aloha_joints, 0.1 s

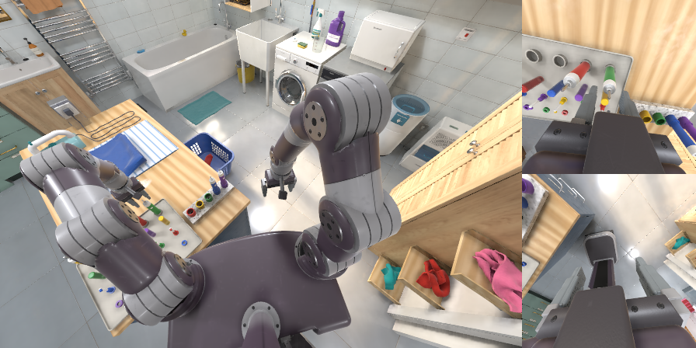R joints -10 6 25 127 0 22 10, 318 -145 271, 0 0 -100, 0 -100 0, 94. L joints 32 48 19 79 -1 35 5, 446 436 164, -1 0 -100, 59 -80 -1, 42. Torso joints 894. Base. Camera 10 -13 896, 53 -11 -84, -21 -98 0
[0.566, 0.844, 0.325, 1.374, -0.011, 0.608, 0.080, 0.45, -0.167, 0.102, 0.438, 2.220, 0.000, 0.383, 0.167, 1.00, 0.894, 0.000, 0.000, 0.000]

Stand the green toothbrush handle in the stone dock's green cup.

[0.566, 0.931, 0.346, 1.326, -0.012, 0.547, 0.081, 0.45, -0.167, 0.102, 0.438, 2.220, 0.000, 0.383, 0.168, 1.00, 0.894, 0.000, 0.000, -0.001]
